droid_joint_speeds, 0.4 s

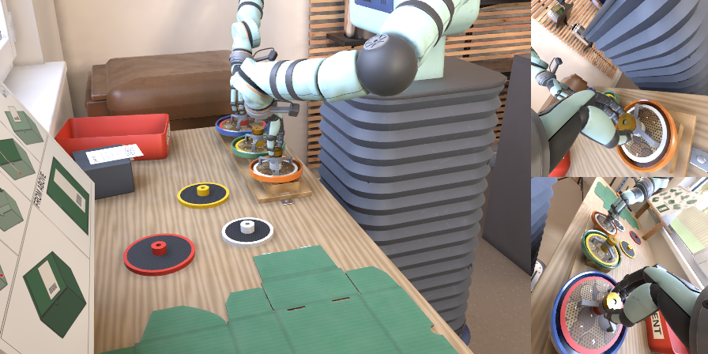R joints 51 78 -87 124 52 -25 26, 341 -218 89, 0 -1 -100, 54 84 0, 22, tips 12 20 104, 20 55 105, 5 53 104. L joints 52 47 -70 101 117 -71 -49, 347 89 90, 0 0 -100, 50 86 0, 21, tips 12 -23 104, 20 -59 105, 5 -54 105. Torso joints 304. Base. Camera 671 1127 529, -25 -87 -42, -96 29 -2

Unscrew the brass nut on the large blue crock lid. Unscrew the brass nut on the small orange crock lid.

[1.00, -0.17, -1.17, -0.24, 1.68, 0.64, -2.15, 0.91, 0.000, -0.009, 0.005, 0.001, 0.006, 0.004, 0.000, 0.004, 0.002, -0.13, 0.13, 0.03, 0.23, -0.48, 0.43, 0.57, 0.93, 0.000, 0.000, 0.000, 0.000, 0.000, 0.000, 0.000, 0.000, 0.000, 0.003, 0.000, 0.000, 0.000]
